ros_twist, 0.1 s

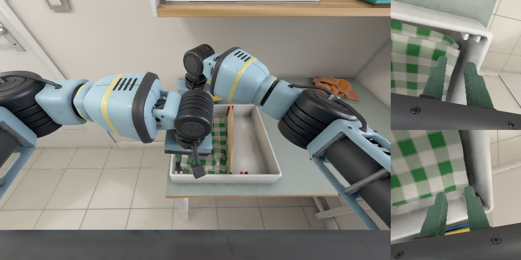R 621 22 864, 5 16 -99, -1 99 16, 24. L 407 34 870, 7 16 -98, -1 99 16, 25. Base. Head 0 52. Camera 198 0 1278, 61 0 -79, 0 -100 0

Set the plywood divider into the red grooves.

right_twist: {linear: {x: -0.085, y: -0.164, z: 0.124}, angular: {x: -0.33, y: 0.02, z: -0.06}}
right_gripper: {position: 0.030}
left_twist: {linear: {x: -0.022, y: 0.013, z: 0.089}, angular: {x: -0.31, y: 0.00, z: 0.00}}
left_gripper: {position: 0.030}
cmd_vel: {linear: {x: 0.000, y: 0.000}, angular: {z: 0.00}}
head: {pan: 0.00, tilt: 0.00}
